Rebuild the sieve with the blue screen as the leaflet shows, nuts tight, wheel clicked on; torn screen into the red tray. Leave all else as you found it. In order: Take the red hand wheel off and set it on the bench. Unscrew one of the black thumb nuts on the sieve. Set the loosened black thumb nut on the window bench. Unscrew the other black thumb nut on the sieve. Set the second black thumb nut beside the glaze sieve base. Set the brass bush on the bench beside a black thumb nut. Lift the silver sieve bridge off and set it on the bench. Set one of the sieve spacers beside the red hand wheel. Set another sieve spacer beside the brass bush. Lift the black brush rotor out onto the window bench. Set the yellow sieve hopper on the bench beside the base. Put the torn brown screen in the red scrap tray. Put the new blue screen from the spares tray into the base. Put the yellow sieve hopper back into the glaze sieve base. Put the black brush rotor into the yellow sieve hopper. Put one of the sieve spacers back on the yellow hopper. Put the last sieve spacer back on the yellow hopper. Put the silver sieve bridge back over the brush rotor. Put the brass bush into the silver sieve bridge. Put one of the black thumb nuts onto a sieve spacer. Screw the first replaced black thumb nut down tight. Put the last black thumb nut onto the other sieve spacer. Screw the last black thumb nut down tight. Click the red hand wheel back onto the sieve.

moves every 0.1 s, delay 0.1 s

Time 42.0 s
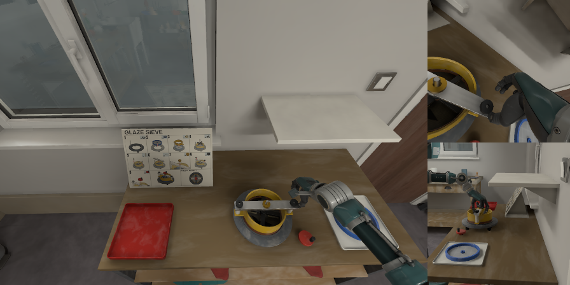C545 R581669343500600500507500600051t514511624i524577625m506578625r490540566l479539559e602611239

R483499515t502507500
R478499503
R478499492t504501501
R485500482t503499501
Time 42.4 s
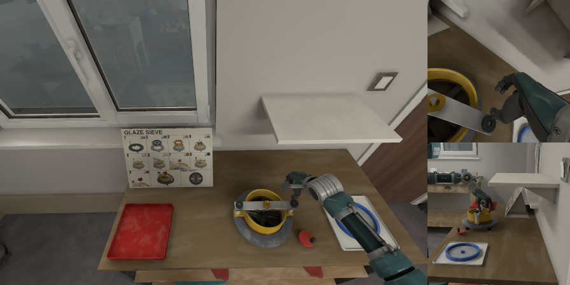C545 R575669347499600500507500600041t514521624i524577625m506578625r490540566l479539559e599614243

R494501478t502496501
R506500480t500494501
R515499484t497491500
R522499494t494491500
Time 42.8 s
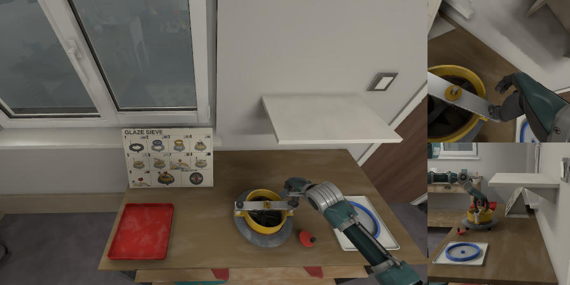C545 R574669340499600501507499600041t521522625i524577625m506578625r490540566l479539559e600614238

R522499505t492494500
R517499515t491499499
R506499521t493504499
R493498520t497504499
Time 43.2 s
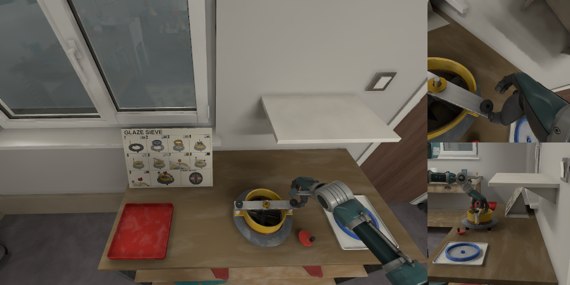C545 R581669343499600500507500600051t513511624i524577625m506578625r490540566l479539559e602611238

R484498514t499504500
R479498503t502504500
R478499493t506502501
R483500483t508499501
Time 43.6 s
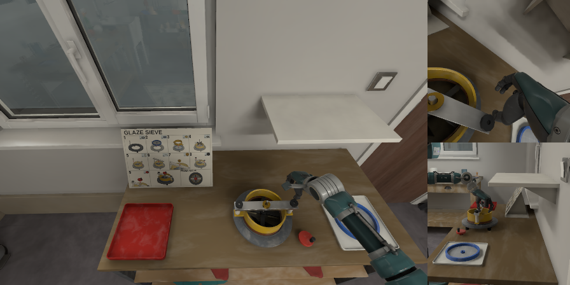C545 R574668347500600501507499600040t508522623i524577625m506578625r490540566l479539559e599615243

R492501476t508494502
R504502476t506490502
R515501481t501486502
R522501493t497488501
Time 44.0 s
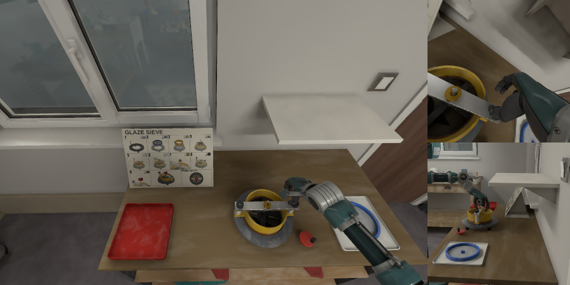C545 R574668340499600501507499600041t521522624i524577625m506578625r490540566l479539559e601614238

R522501504t494492500
R516499515t493498499
R506498520t493503499
R493498519t496506499
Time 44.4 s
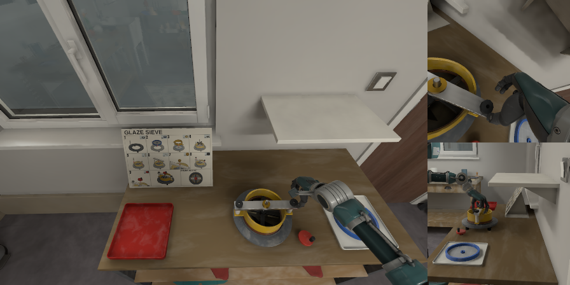C545 R581669343499600500507500600055t515507624i524577625m506578625r490540566l479539559e602611238

R484499514t499507500
R478499504t503508500
R478499493t507506501
R482500482t510502501
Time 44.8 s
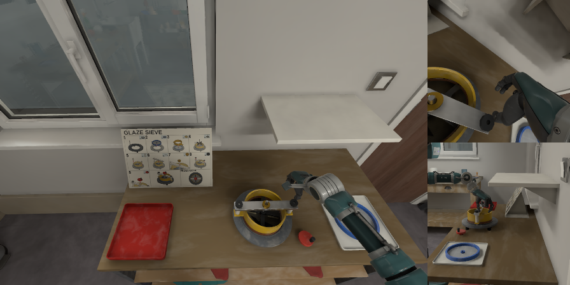C545 R576668347500600501506499600043t506519623i524577625m506578625r490540566l479539559e599614243

R491500476t510496501
R504501476t507491501
R515501482t502488502
R522500493t498491501
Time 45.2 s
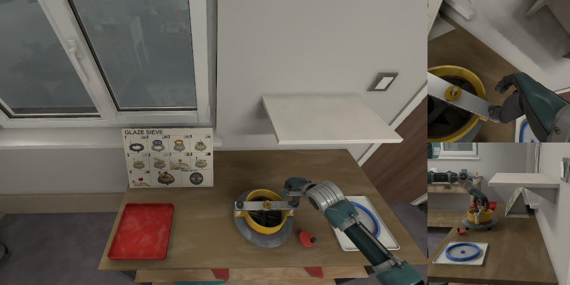C545 R575668339499600501507499600044t523519624i524577625m506578625r490540566l479539559e602613237

R522500504t493493501
R516500514t491499500
R506499520t491505500
R494498520t494508499
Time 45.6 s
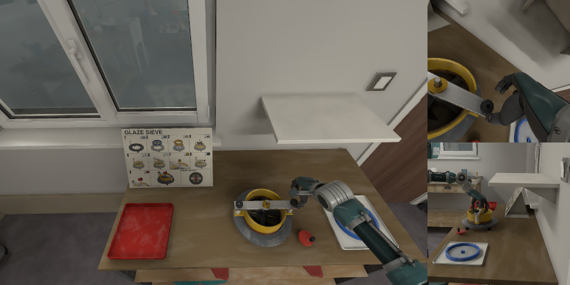C545 R581669343499600500507500600056t516507625i524577625m506578625r490540566l479539559e603611239

R484498515t499510499
R478499504t503510499
R477499493t506506500
R482500483t508502501
